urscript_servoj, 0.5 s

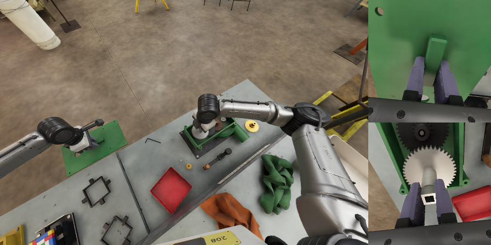R joints 68 39 -81 117 73 -93 -37, 437 -136 209, 0 0 -100, -92 -39 0, 18. L joints 81 70 -98 111 81 -76 -24, 446 381 194, 0 0 -100, -92 -38 0, 18. Torso joints 405. Base. Camera 220 -11 753, 42 -8 -90, -18 -98 0
servoj([1.1941, 0.6763, -1.4152, 2.0381, 1.2730, -1.6271, -0.6379]) # right
rq_move(207) # right
servoj([1.4064, 1.2133, -1.7088, 1.9458, 1.4051, -1.3223, -0.4225]) # left
rq_move(207) # left
set_torso([0.405])
set_base([0.000, 0.000, 0.0000])

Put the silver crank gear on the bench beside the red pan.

servoj([1.3089, 0.6198, -1.3468, 2.0857, 1.4180, -1.7347, -0.5384]) # right
rq_move(254) # right
servoj([1.4083, 1.2148, -1.7075, 1.9437, 1.4066, -1.3243, -0.4264]) # left
rq_move(255) # left
set_torso([0.407])
set_base([0.000, 0.000, 0.0003])
